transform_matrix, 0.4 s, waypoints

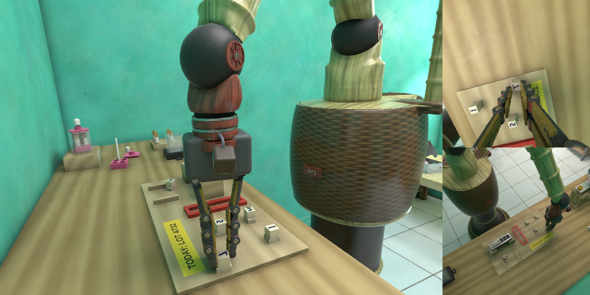R 623 158 42, 0 0 -100, 92 -40 0, 18. Camera 811 464 295, -52 -81 -26, -83 55 -4
matrix: 0.398 0.917 0.000 0.623 0.917 -0.398 -0.002 0.158 -0.002 0.000 -1.000 0.042; gripper: 0.018

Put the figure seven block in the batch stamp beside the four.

matrix: 0.062 0.998 -0.001 0.610 0.998 -0.062 -0.004 0.131 -0.004 -0.001 -1.000 0.064; gripper: 0.000
